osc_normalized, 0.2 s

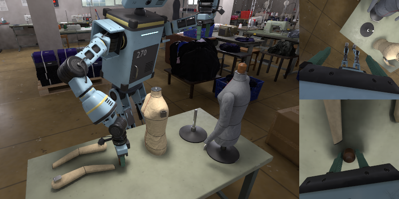R 322 -502 19, 1 0 -100, -84 54 0, 40. L 411 135 543, 1 0 -100, 0 -100 0, 110. Base. Camera 851 -973 733, -53 71 -47, 80 60 0

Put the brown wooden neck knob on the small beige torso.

[0.000, 0.000, 0.000, 0.000, 0.000, 0.000, 1.00, 0.000, 0.000, 0.000, 0.000, 0.000, 0.000, -1.00, 0.000, 0.000, 0.000]
